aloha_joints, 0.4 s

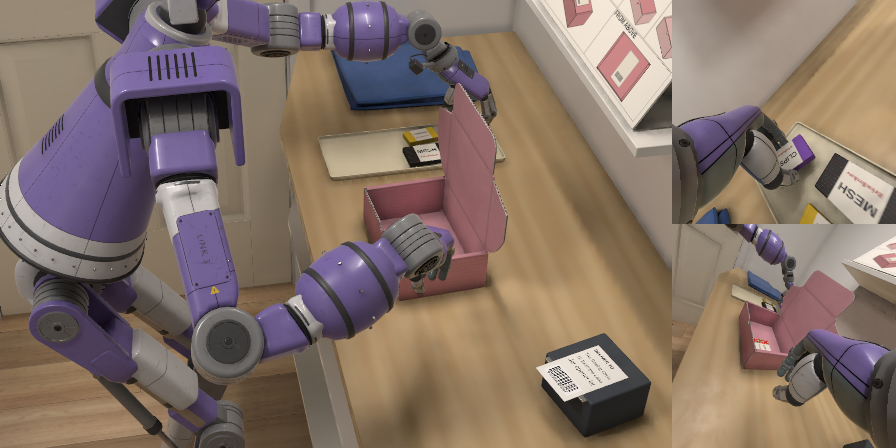R joints 27 52 -2 118 83 -67 -38, 420 -221 883, 9 15 -99, 49 85 17, 15, tips 15 32 125, 21 62 125, 4 62 125, -13 63 122. L joints 72 38 -36 58 64 -54 -23, 645 319 803, 0 0 -100, -93 38 0, 37, tips 16 -20 124, 20 -72 125, 4 -71 125, -13 -70 122. Torso joints 425. Base. Camera 56 -1505 2023, 14 78 -61, 99 -17 0
[1.256, 0.658, -0.634, 1.006, 1.109, -0.939, -0.397, 0.38, 0.016, -0.020, 0.124, 0.020, -0.072, 0.125, 0.004, -0.071, 0.125, -0.013, -0.070, 0.122, 0.474, 0.911, -0.041, 2.054, 1.446, -1.175, -0.665, 0.16, 0.015, 0.032, 0.125, 0.021, 0.062, 0.125, 0.004, 0.062, 0.125, -0.013, 0.063, 0.122, 0.425, 0.000, 0.000, 0.000]

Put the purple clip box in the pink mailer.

[1.194, 0.727, -0.662, 1.190, 1.063, -0.940, -0.224, 0.22, 0.016, -0.037, 0.121, 0.021, -0.062, 0.123, 0.005, -0.065, 0.124, -0.012, -0.069, 0.121, 0.471, 0.911, -0.040, 2.056, 1.445, -1.173, -0.665, 0.15, 0.015, 0.032, 0.124, 0.021, 0.062, 0.125, 0.004, 0.062, 0.125, -0.013, 0.063, 0.122, 0.426, 0.000, 0.000, 0.000]
